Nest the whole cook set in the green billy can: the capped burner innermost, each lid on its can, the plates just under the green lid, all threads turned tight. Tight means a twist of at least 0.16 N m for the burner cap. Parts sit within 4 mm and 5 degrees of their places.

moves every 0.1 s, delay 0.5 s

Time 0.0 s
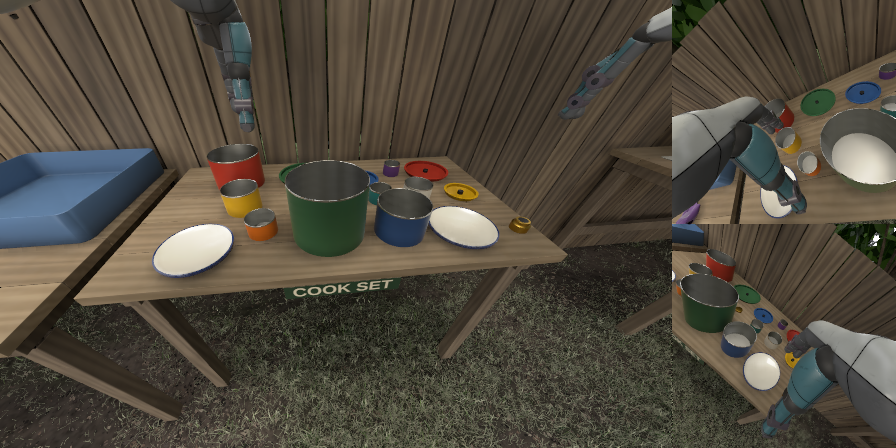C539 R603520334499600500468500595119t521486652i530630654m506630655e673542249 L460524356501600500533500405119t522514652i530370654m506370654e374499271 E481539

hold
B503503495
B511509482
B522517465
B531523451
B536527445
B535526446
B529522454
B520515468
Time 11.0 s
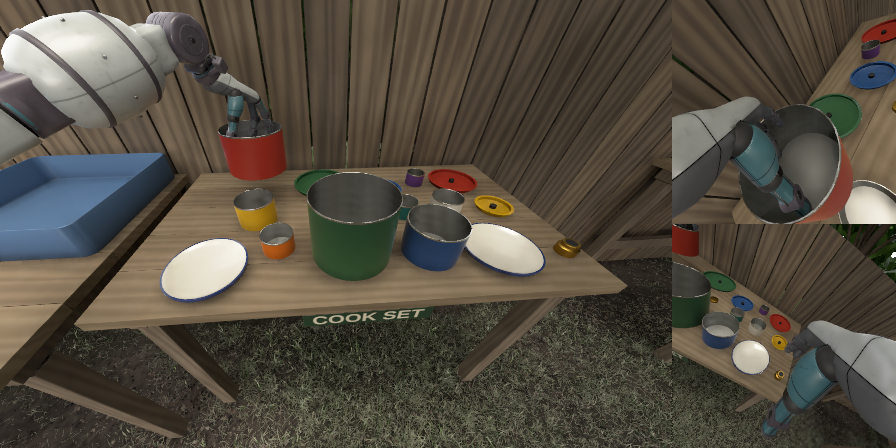C539 R628520302499600500494500600119t521486652i530630654m506630655e672541202 L441552418499600501456501410101t527521649i532369652m506431654e374528299 E496539

L538478466
L539481466
Re500501500 L539486466e507488503
L540491465e508487503
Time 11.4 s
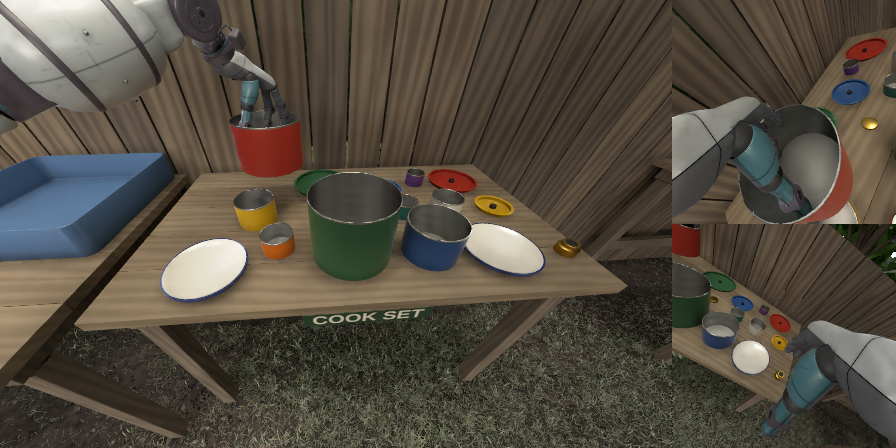C539 R628521303500600500494500600119t521486652i530630654m506630655e672542202 L457543403499600501456500410101t527521649i533369652m506431654e373522298 E496539

L541496464e509489504
L541499464
L541498464
L540498464
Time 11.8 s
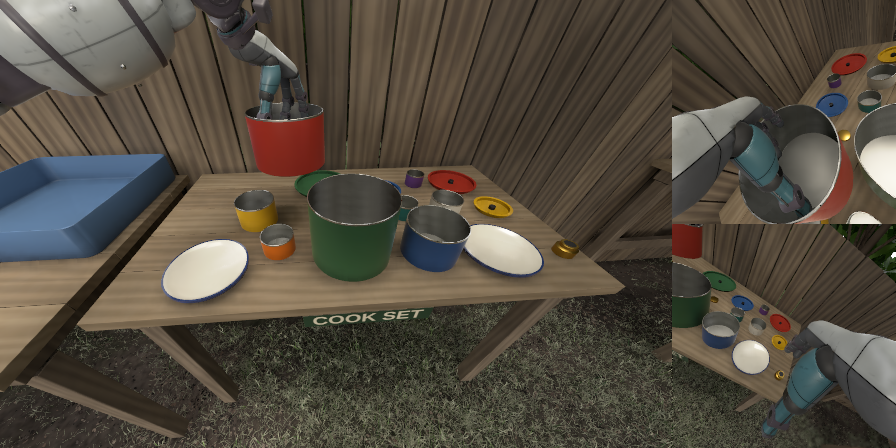C539 R628521303500600500494500600119t521486652i530630654m506630655e672542202 L474536388499600501456500410101t527521649i533369652m506431654e375517298 E496539

L537499466
L534500470e515489507
L524501479
L515501487
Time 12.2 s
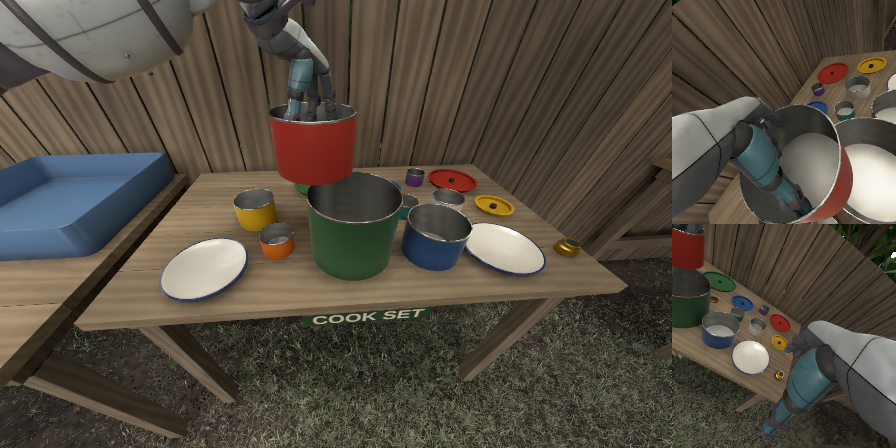C539 R628520302500600500494500600119t521486652i530630654m506630655e672541202 L491534372499600501456500410101t527521649i533369652m506431654e380512300 E496539

L507502494
L504500497499500499500
L502499498
hold
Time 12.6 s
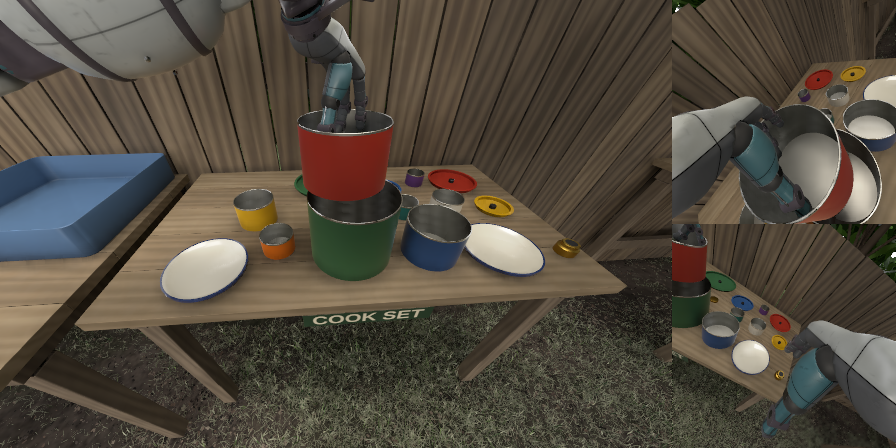C539 R628521303500600500494500600119t521486652i530630654m506630655e672542202 L505535360499600501456500410101t527521649i533369652m506431654e386509304 E496539

hold
hold
hold
L502507497501500501500
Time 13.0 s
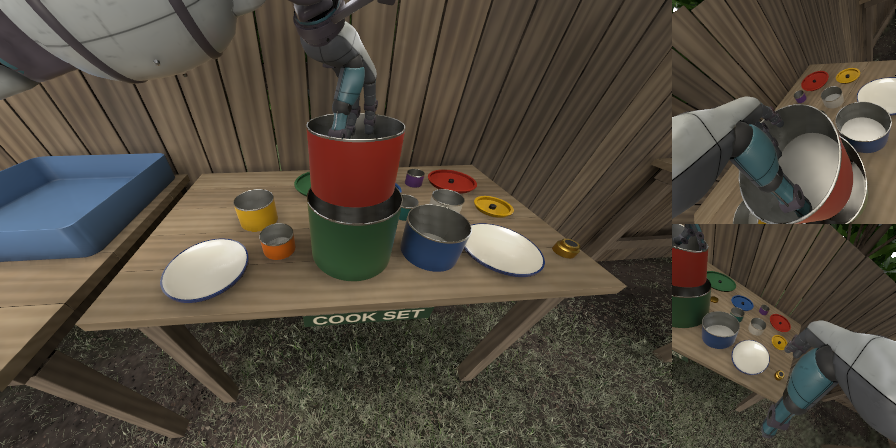C539 R628521303500600500494500600119t521486652i530630654m506630655e672542202 L508536358500600500456500410101t527521649i533369652m506431654e387509304 E496539

L505516495502499502500
L504528496
L502536498501500500500e497516502
L500543500e494519502
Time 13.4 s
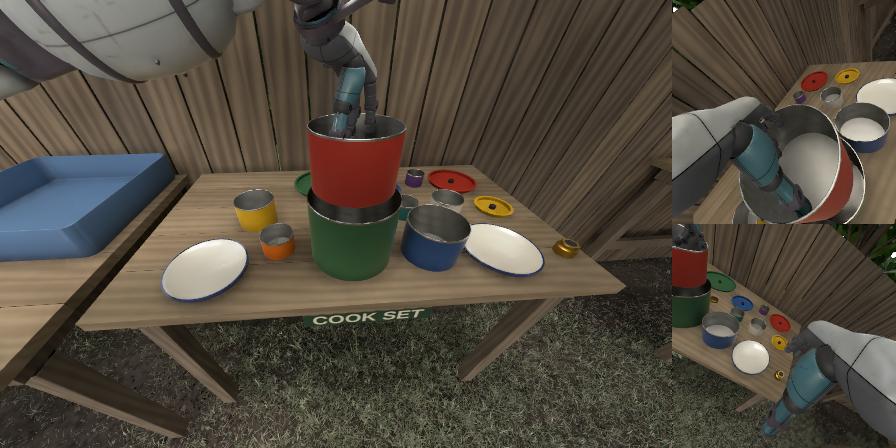C539 R628521303500600500494500600119t521486652i530630654m506630655e672542202 L508536358500600500456500410101t527521649i533369652m506431654e387509304 E496539

L499546500e496523502
L499548500500500500500e495526502
L500548500e497525502
L500544500e499523502
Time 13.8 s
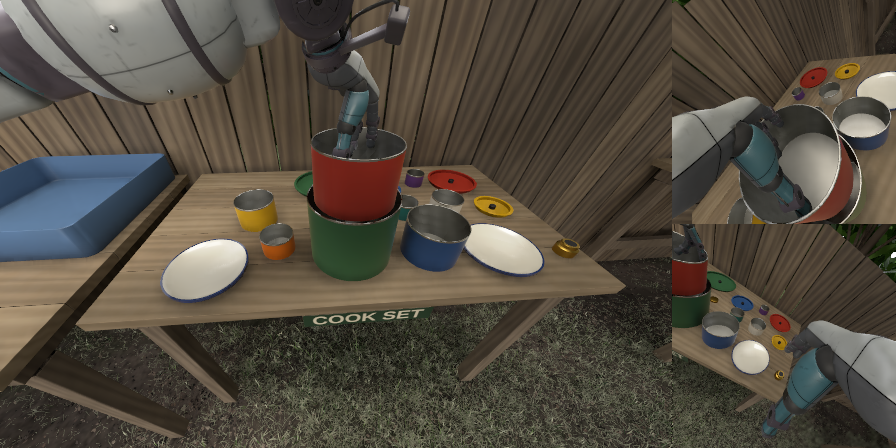C539 R628521303499600500494500600119t521486652i530630654m506630655e672542202 L509547356498600502457501410101t527521649i533369652m506431654e387514306 E496539

L500537500e499518501
L499529500
L499520500
L500512499
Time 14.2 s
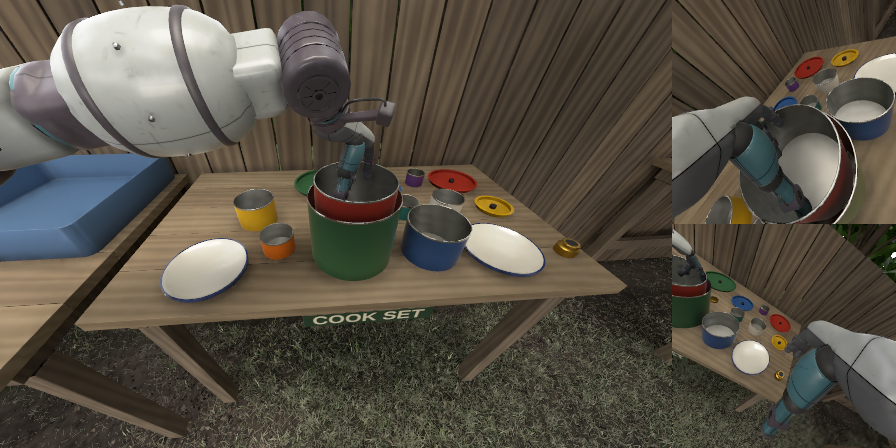C539 R628520303500600500494500600119t521486652i530630654m506630655e672542202 L509568356498600502457501410101t527521649i533369652m506431654e385524306 E496539

L501508499
hold
L500500500
hold
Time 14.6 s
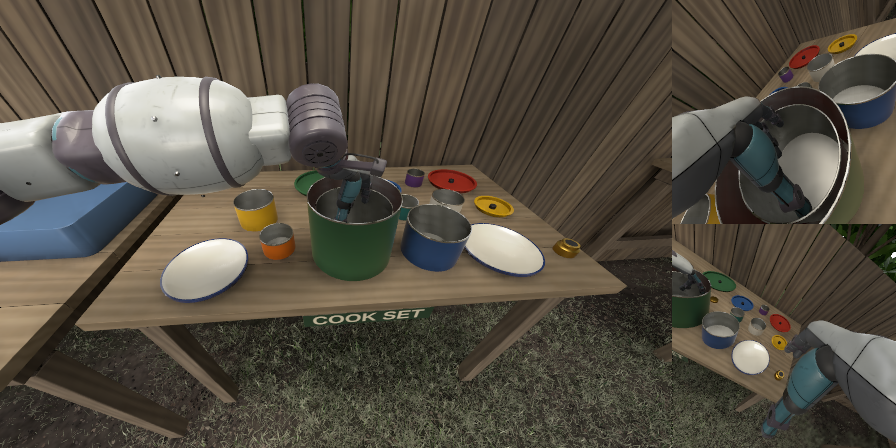C539 R628520303500600500494500600119t521486652i530630654m506630655e672542202 L509581356498600502457501410101t527521649i533369652m506431654e384532307 E496539

hold
Lt501504499i497509503
Lt503498501i497515503
L500500500500500501500t504497502i498514503
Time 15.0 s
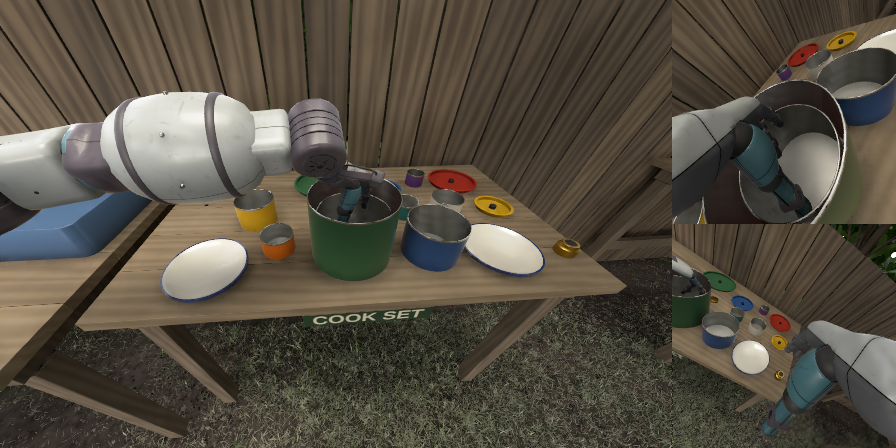C539 R628520303500600500494500600119t521486652i530630654m506630655e672542202 L509583356499600502457502410101t527521649i533369652m506431654e384533307 E496539

L500501500t497496501
Lt490498500
Lt489498500
Lt493499500
hold
Lt499500500
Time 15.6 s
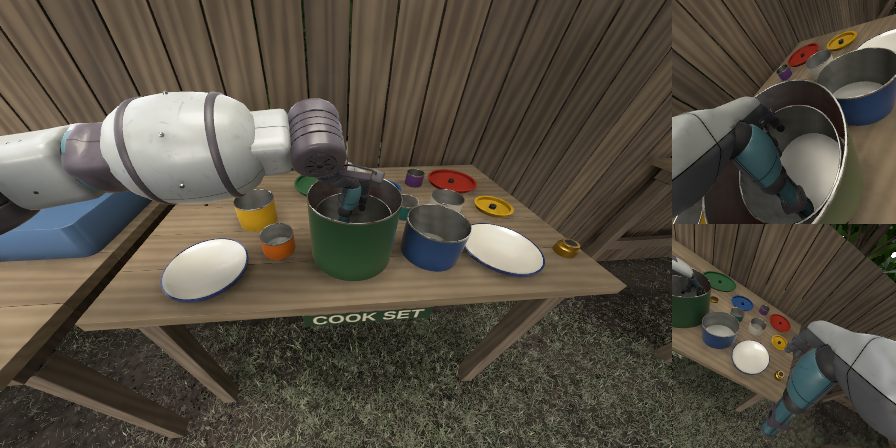C539 R628520303500600500494500600119t521486652i530630654m506630655e672542202 L509583356498600503457502410093t530520650i530382655m506431654e384533307 E496539

Lt499500500
hold
hold
Lt503489503i500505500
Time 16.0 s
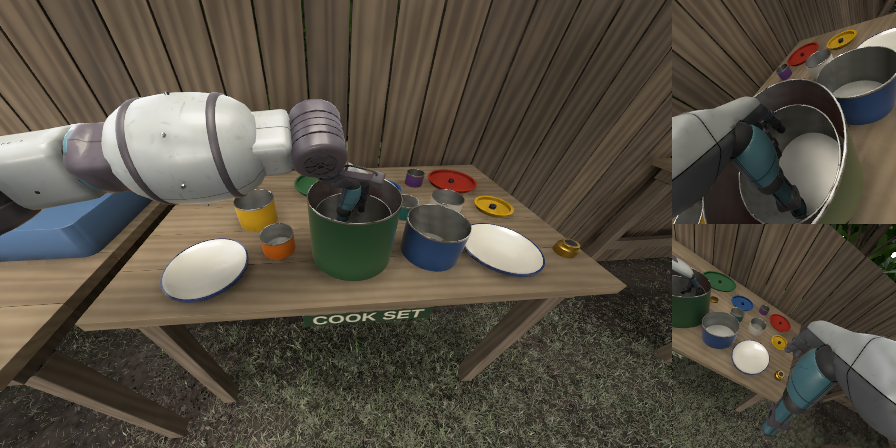C539 R628520303500600500494500600119t521486652i530630654m506630655e672542202 L509584356498600502457501410091t518518650i530383655m506431654e384533307 E496539

Lt501488503i500508500
Lt501487502i500508500
Lt501487501i500507500
Lt501487501i500506500
Lt502487500
Lt501490500
hold
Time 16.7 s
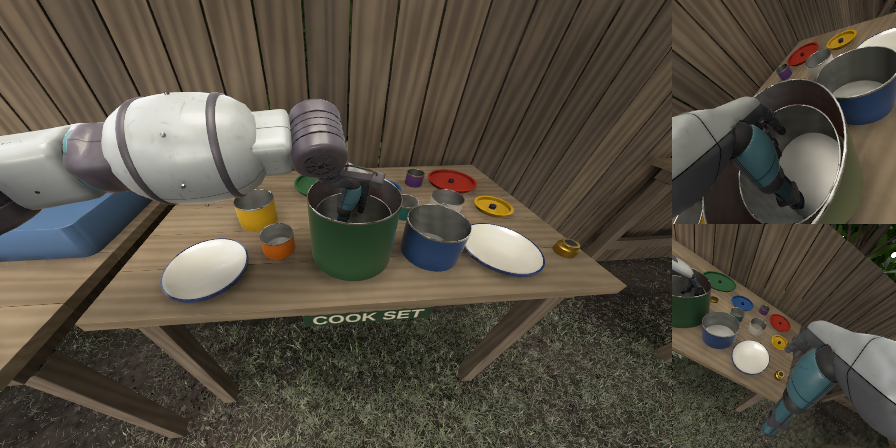C539 R628520303500600500494500600119t521486652i530630654m506630655e672542202 L509584356498600502457501410075t519506653i530390655m506431654e384533307 E496539

hold
hold
hold
hold
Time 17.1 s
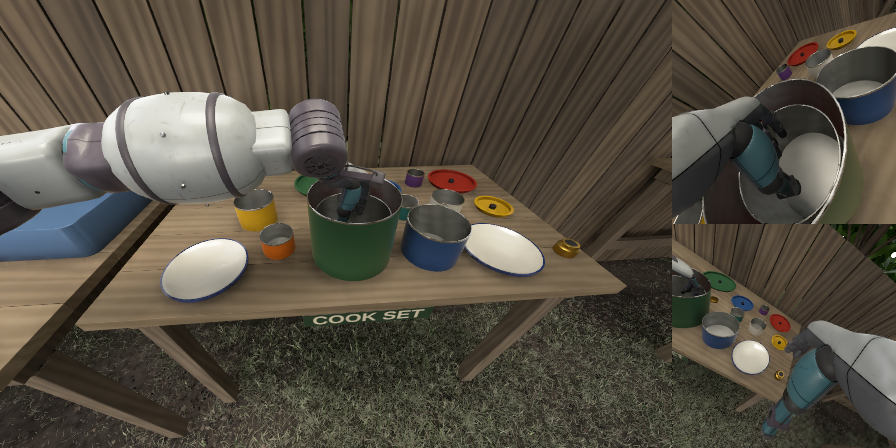C539 R628520303500600500494500600119t521486652i530630654m506630655e672542202 L509584356498600502457501410057t521490654i530396655m506431654e384533307 E496539

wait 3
L500500499500496500500
L500500498500492499500
L500500497499488499500
L499500498498485499500e509496505
L498500503499486499500
L497500508500490499500
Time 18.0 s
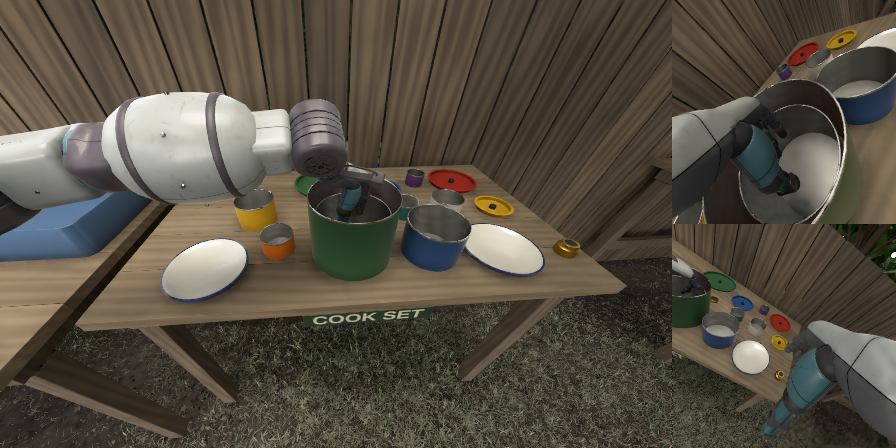C539 R628520303500600500494500600119t521486652i530630654m506630655e672542202 L509584356498600502459501409054t521488654i530396655m506431654e385533307 E496539

L496501510500495500500
L496500510
L498500508
L500500506
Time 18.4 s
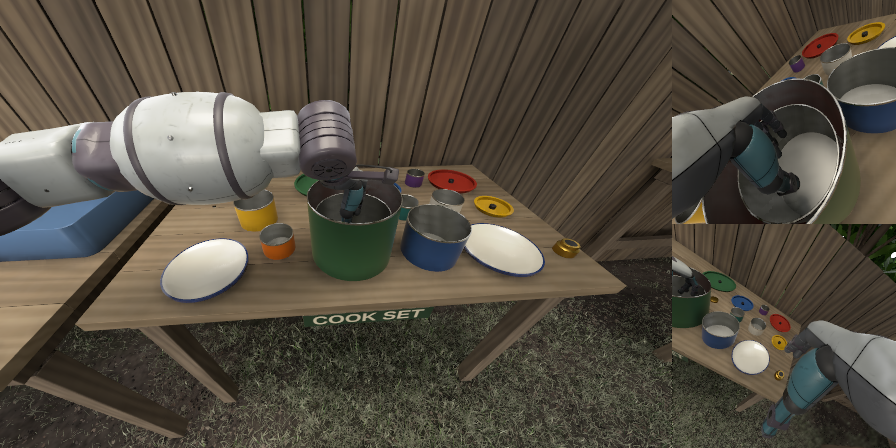C539 R628520303500600500494500600119t521486652i530630654m506630655e672542202 L508584356500600500477500403054t521488654i530396655m506431654e387532309 E496539

L501500504
L500500504i500499499
hold
Li500498499
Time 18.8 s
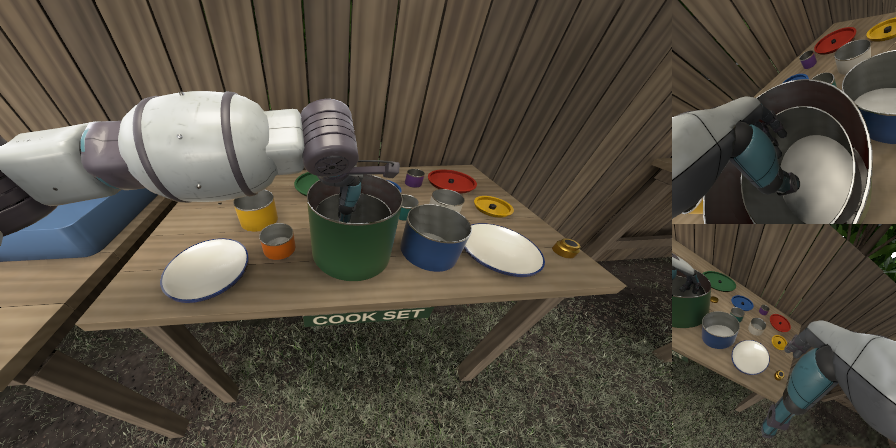C539 R628520303500600500494500600119t521486652i530630654m506630655e672542202 L507584360500600500482500402054t521488654i530396655m506431654e388533309 E496539

Li500497499
hold
Li499498501
Li499501502
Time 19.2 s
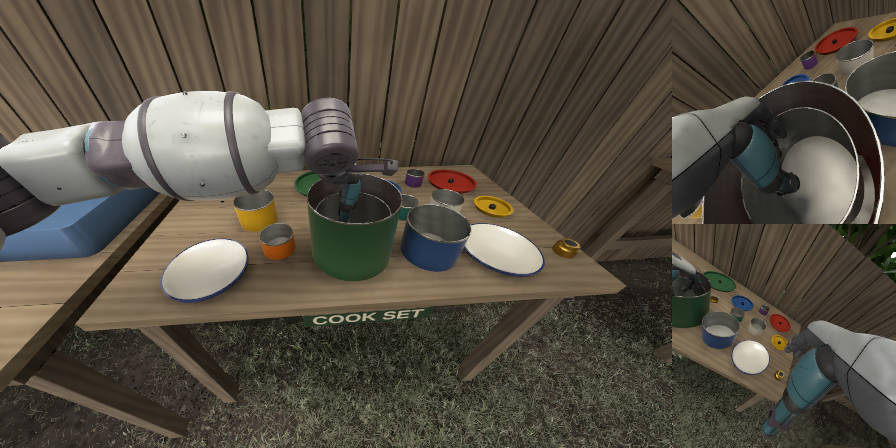C539 R628520303500600500494500600119t521486652i530630654m506630655e672542202 L507584362500600500481500402054t521488654i530397654m506431654e388533309 E496539

Li499504502
Li500502500
hold
L501500496i501499499
L502500491
L502500491
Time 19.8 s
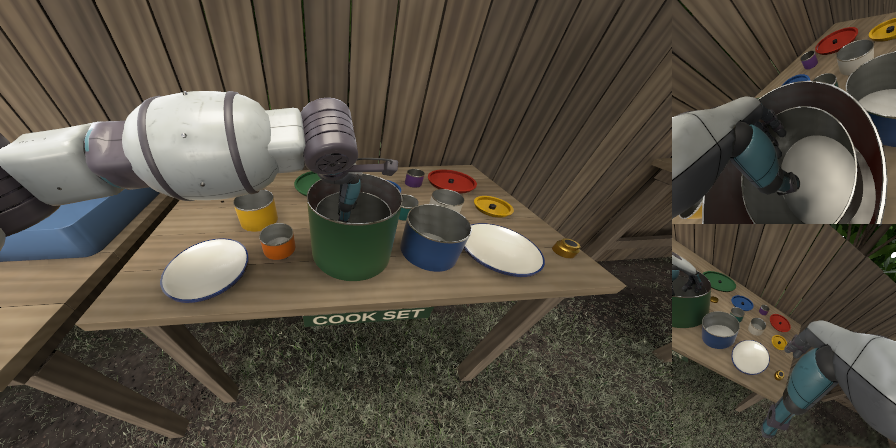C539 R628520303500600500494500600119t521486652i530630654m506630655e672542202 L507584362500600500481500402055t521488654i529395655m506431654e388533309 E496539

L502500495
L501500498e500496500
L500500499
hold
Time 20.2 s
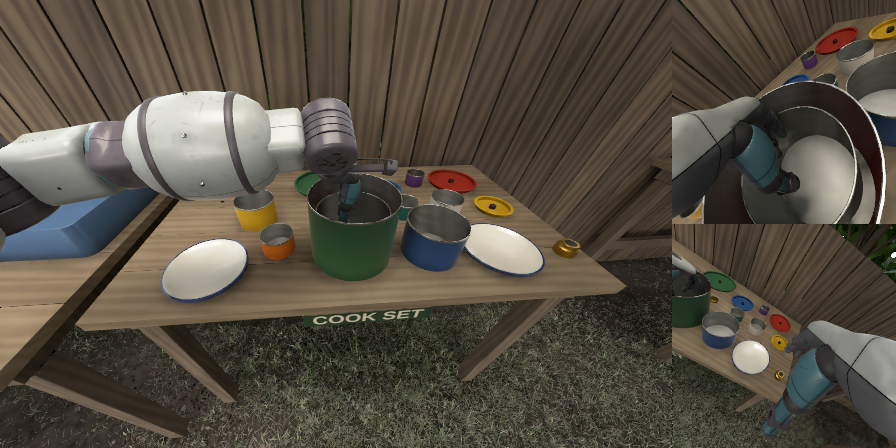C539 R628520303500600500494500600119t521486652i530630654m506630655e672542202 L507584360500600500482500402054t521488654i530396655m506431654e388533309 E496539

hold
L500500500
hold
L501500499
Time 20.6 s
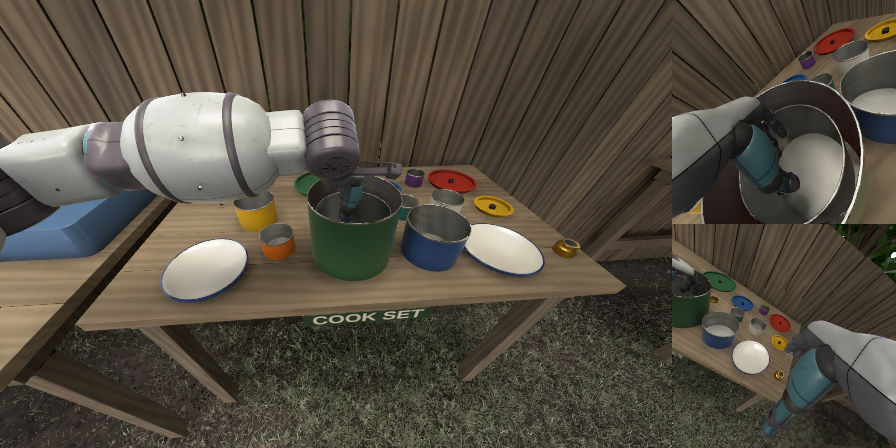C539 R628520303500600500494500600119t521486652i530630654m506630655e672542202 L508584358500600500482500402054t521488654i530396655m506431654e388532309 E496539

L503500492
L504500486499499500500
L504500486
L502500489
L500500493
L499500495
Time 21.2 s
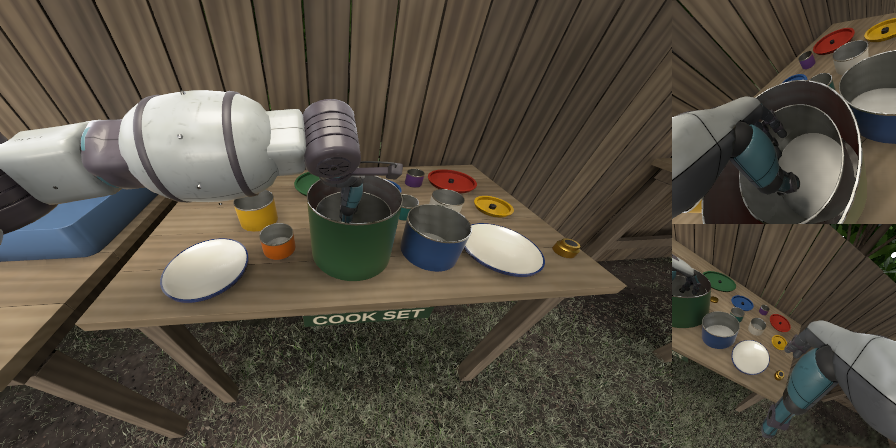C539 R628520303500600500494500600119t521486652i530630654m506630655e672542202 L508584357500600500481500402054t521488654i530396655m506431654e389532309 E496539

L500500496
L500500497
L500500498
hold
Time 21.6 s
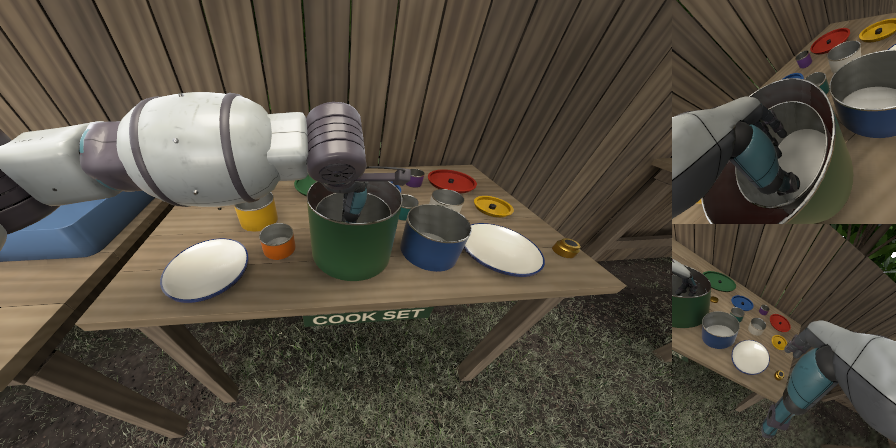C539 R628520303500600500494500600119t521486652i530630654m506630655e672542202 L509584352500600500482500402054t521488654i530396655m506431654e389532310 E496539

Lt500501499
Lt500502499
Lt500504499
Lt500505500
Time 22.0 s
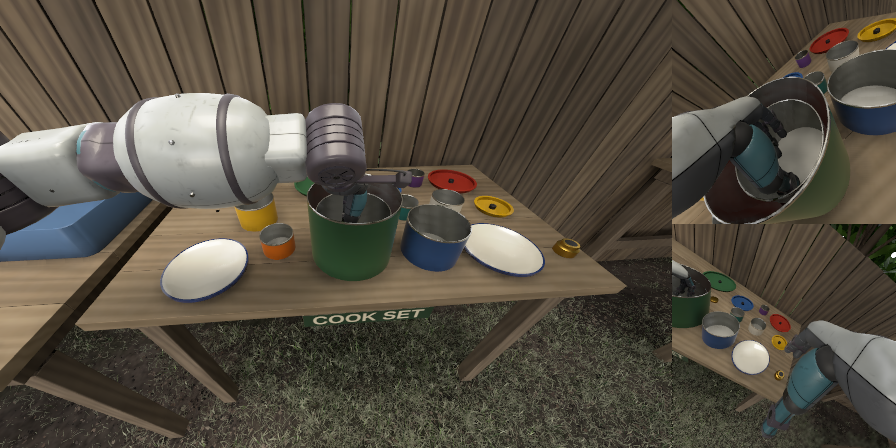C539 R628520303500600500494500600119t521486652i530630654m506630655e672542202 L509584351500600500482500402054t521487654i530396655m506431654e389533309 E496539

Lt501502500
Lt501497501
Lt501494501
L499500499t500496501
L499500498t499500500
hold
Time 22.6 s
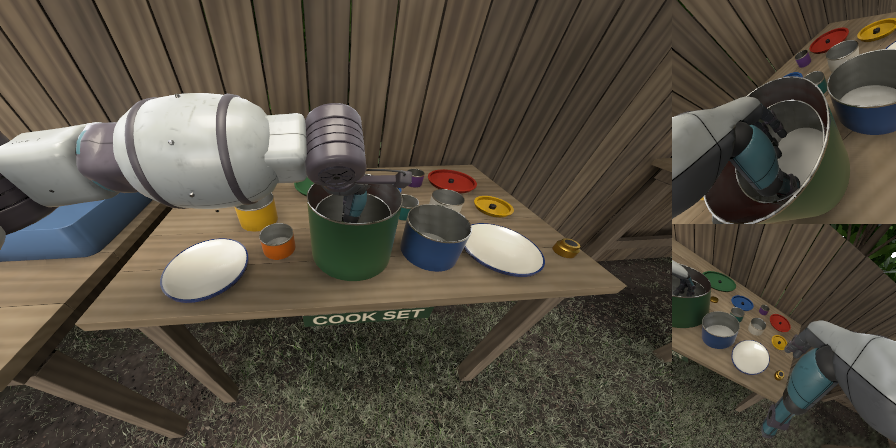C539 R628520303500600500494500600119t521486652i530630654m506630655e672542202 L509584351500600499482499402057t521491653i530396655m506431654e389533309 E496539

L500500499
hold
hold
Lt500501499
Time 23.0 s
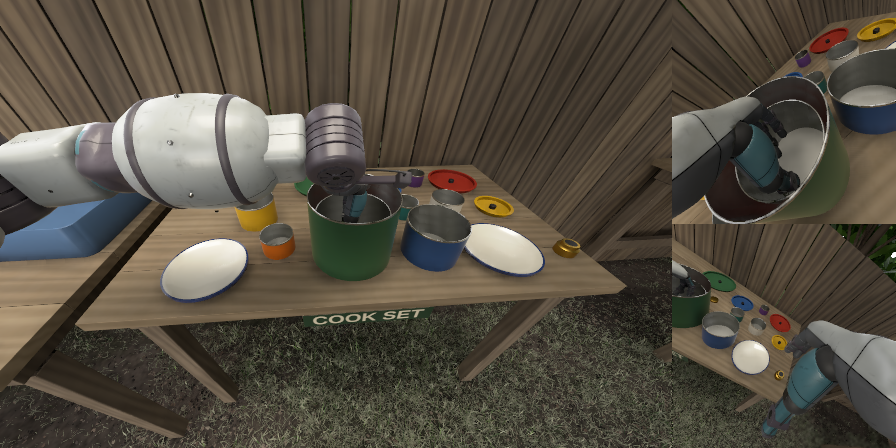C539 R628520303500600500494500600119t521486652i530630654m506630655e672542202 L509584350500600499482499402052t522486654i530396655m506431654e388533309 E496539

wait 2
L500500504t500502500
L500500508t501500501e500496500
L500500508t500501501e500495500
L500500505t500500501e500498500
L500500502e499501500
L500500501t500499500e499501500
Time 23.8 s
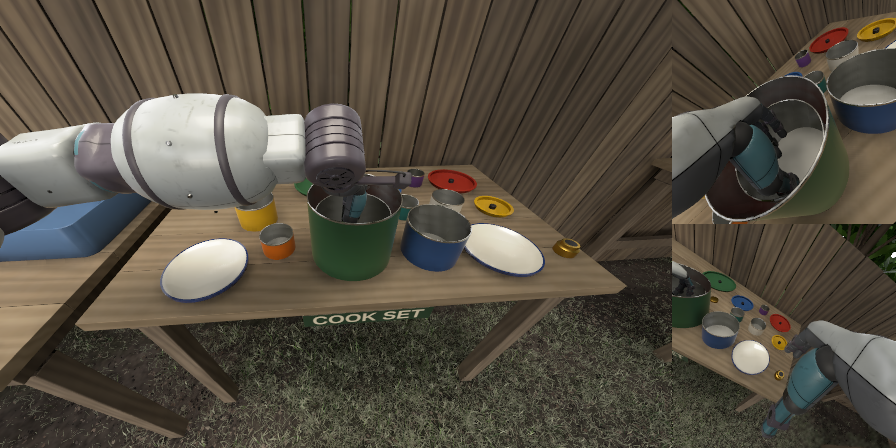C539 R628520303500600500494500600119t521486652i530630654m506630655e672542202 L509584350500600499482499402054t521488653i530396655m506431654e389533309 E496539

Le500501500
hold
hold
L500500500
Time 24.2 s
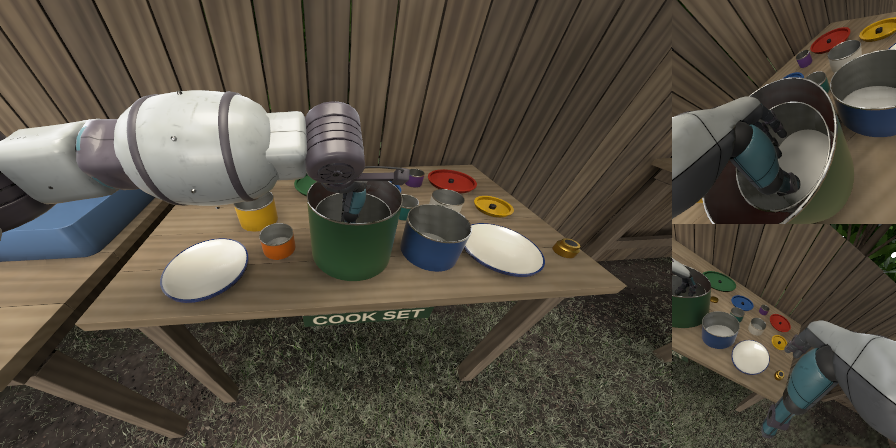C539 R628521303500600500494500600119t521486652i530630654m506630655e672542202 L509584353500600499482499402055t521489654i530396655m506431654e389532309 E496539

Rt500506501i500503499m500491500
Rt497507501i501498501m500485501
Rt498509501m499485501
Rt499512501i500496501m498492503
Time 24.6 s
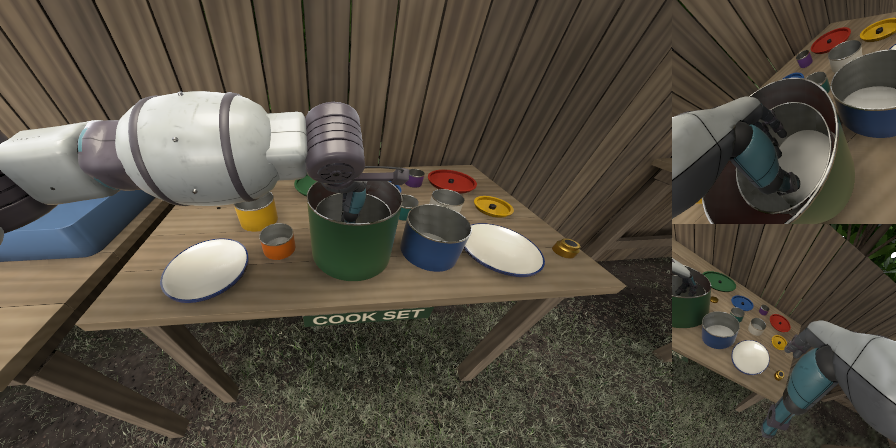C539 R628521303500600500494500600119t521486652i530630654m506630655e672542202 L509584353500600499482499402054t522488654i530396655m506431654e389532310 E496539

Rt501513501i500497501m498493503
Rt502513500i500497501m499492503
Rt501510499i500496501m500490501
Ri500499500m500489501
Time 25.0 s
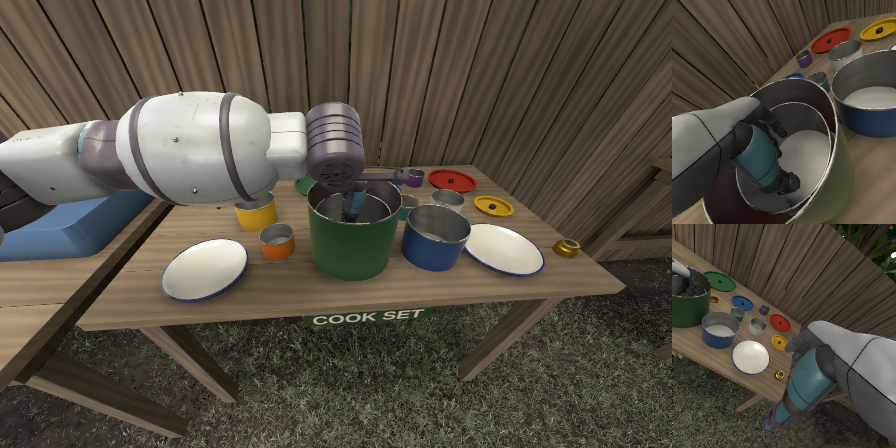C539 R628521303500600500494500600109t519494653i531629654m506617655e672542202 L509584353500600499482499402054t522488654i530396655m506431654e389532309 E496539

Rm500489500
Rt500501500i500498500m500489500
Ri500496500m501489499
Ri500495500m501489499
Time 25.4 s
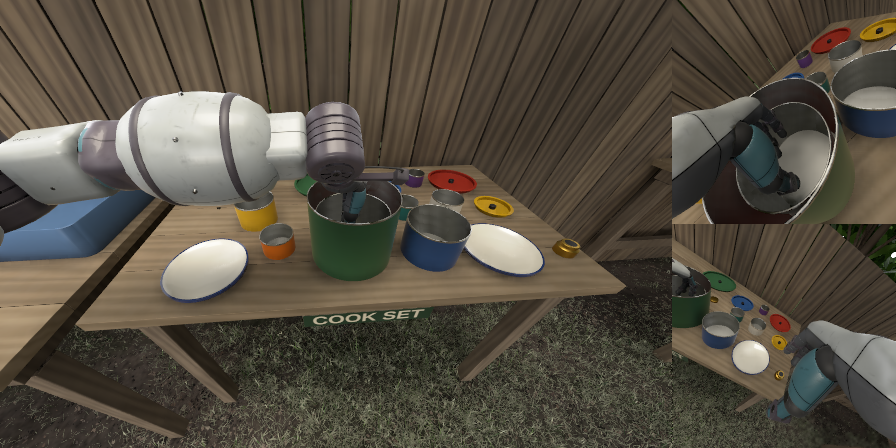C539 R628521303500600500494500600086t521509654i531624655m504607659e672542202 L509584353500600499482499402054t522488654i530396655m506431654e389532309 E496539

Ri500495501m501489499
R499501501i500493501m501490499 L500499500
R494505505500499500500i500493500m501489498 L500491500
R487510510500497500500i500496500m500489498 L500480500
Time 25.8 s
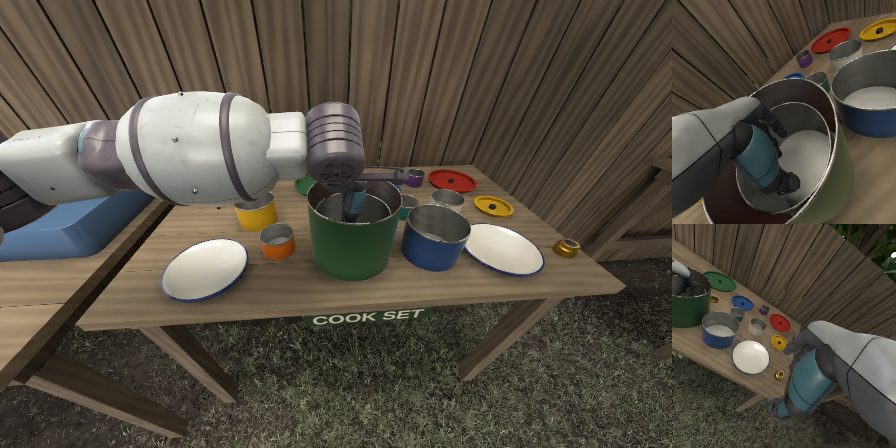C539 R628521303500600500494500600075t521512653i530621655m504593659e672542202 L509584353500600499482499402054t522488654i530396655m506431654e389532309 E496539

R478517517500494500500i500496499m500489497 L500468500
R471523523500493500500i500495499m500492498 L500458500e501475498
R467527527500492500500 L499451499500501500500
R465527528500492500500i500495499 L495450496500502500500
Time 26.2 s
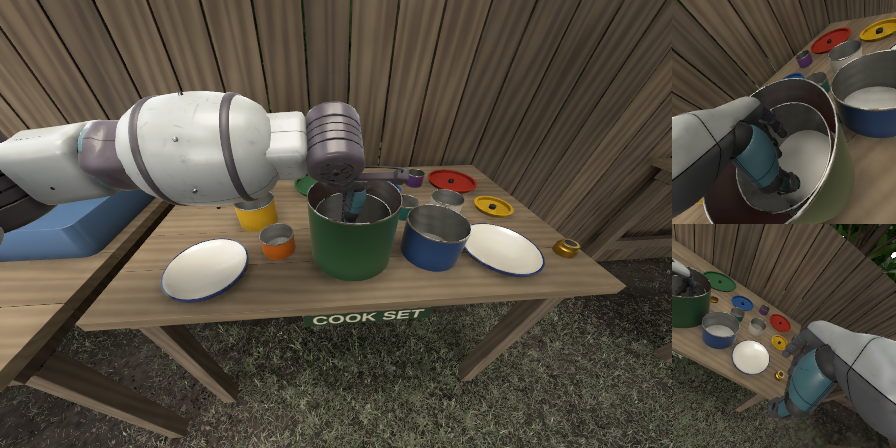C539 R627521304500600500494500600064t521512653i530613656m505580657e672542202 L509582353500600499482499402054t522488654i530396655m506431654e389531309 E496539

R464528528501492501500 L483462486500507500500
R464528529501492501500 L471475476500513500500e465493476
R463527528501491500500 L462487469500516500500e453501467
R463527528500491500500 L459493467499518500500
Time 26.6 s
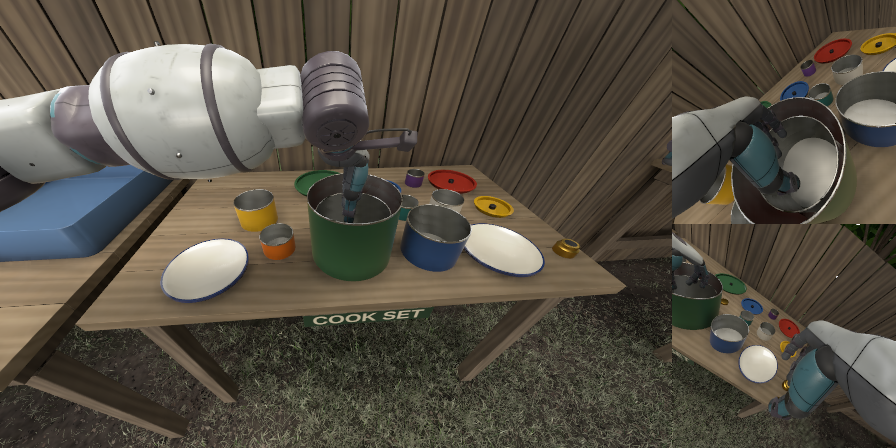C539 R615531313500600500484500599055t521512653i530607655m506569654e672540208 L509565353500600500482500402054t522488654i530396655m506431654e389522309 E496539

R464528528500492501500 L459497466499518500500
R465529529501492501500 L460497467499518500500
R465528529501492500500 L460497467499518500500e455512454
R465527528501492500500 L461497467499517500500e458510452
